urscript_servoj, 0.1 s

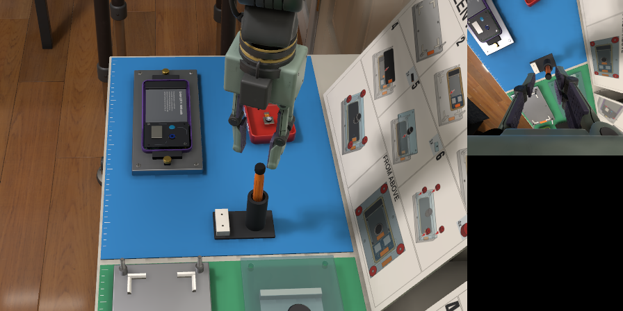R joints -40 108 93 51 -106 -99 8, 867 152 155, 0 0 -100, 34 94 1, 36. Torso joints 571. Camera 1552 73 851, -69 5 -72, 2 100 5
servoj([-0.6943, 1.8848, 1.6272, 0.8939, -1.8468, -1.7216, 0.1328])
rq_move(178)
set_torso([0.571])

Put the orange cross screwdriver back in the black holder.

servoj([-0.7798, 1.9391, 1.6035, 1.0373, -1.9091, -1.7327, 0.0657])
rq_move(94)
set_torso([0.570])
